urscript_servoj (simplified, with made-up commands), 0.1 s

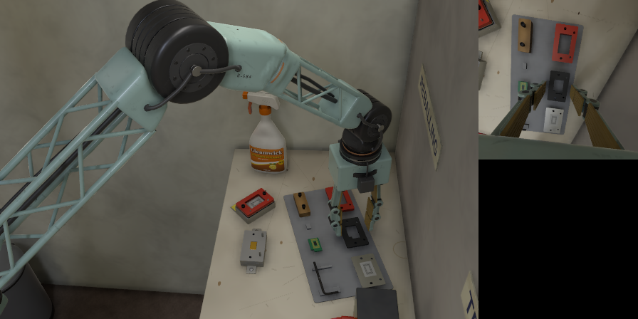R joints -40 55 78 0 47 112, 748 592 49, 0 0 -100, 95 31 0, 68. Torso joints 164. Camera 691 -274 1059, -18 72 -67, 98 16 -9
servoj([-0.6901, 0.9603, 1.3679, -0.0029, 0.8141, 1.9514])
rq_move(157)
set_torso([0.164])

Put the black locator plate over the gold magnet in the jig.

servoj([-0.6902, 0.9696, 1.3706, -0.0031, 0.8015, 1.9516])
